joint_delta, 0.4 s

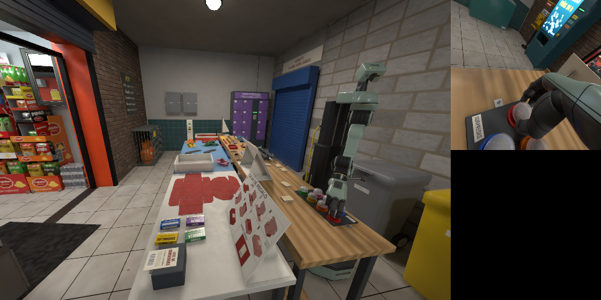R joints 52 21 101 3 -85 -3, 481 -463 54, 0 0 -100, 67 -74 0, 41, tips 19 25 148, 32 85 150, 7 86 150, -13 51 68. Torso joints 664. Base. Camera 1046 -1124 565, -95 14 -28, 14 99 2

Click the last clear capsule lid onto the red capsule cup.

R500493473500532499485t504538487i498481495m500480493r500500499 B500500500
